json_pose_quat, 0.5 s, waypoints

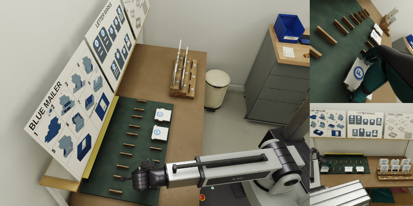R 593 -127 44, -8 3 -100, -34 -94 0, 93, tips 15 -13 120, 21 106 117, 4 108 121, -12 109 117, -29 104 97. Base. Camera 676 371 1139, -14 -65 -75, -98 19 3
{"arm": {"position": [0.593, -0.127, 0.044], "rotation": [0.010, -0.984, 0.175, 0.043], "gripper": 0.093, "thumb": [0.015, -0.013, 0.120], "index": [0.021, 0.106, 0.117], "middle": [0.004, 0.108, 0.121], "ring": [-0.012, 0.109, 0.117], "little": [-0.029, 0.104, 0.097]}, "base": [0.000, 0.000, 0.000]}

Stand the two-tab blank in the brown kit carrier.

{"arm": {"position": [0.593, -0.127, 0.034], "rotation": [0.012, -0.983, 0.176, 0.044], "gripper": 0.078, "thumb": [0.015, 0.004, 0.124], "index": [0.021, 0.097, 0.121], "middle": [0.004, 0.101, 0.123], "ring": [-0.012, 0.100, 0.119], "little": [-0.029, 0.098, 0.101]}}
